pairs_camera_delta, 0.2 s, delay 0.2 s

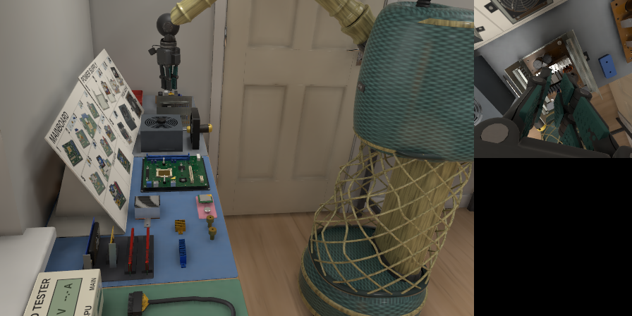R -274 -296 1607, -6 89 46, 58 -34 74, 16. Base. Camera 638, 7 -89 -45

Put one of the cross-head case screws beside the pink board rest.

position x=-50 y=+1 z=+19 rotation rx=+3.2 ry=-45.6 rz=-23.1 | base forward=+0 left=+0 turn_left=+0.0
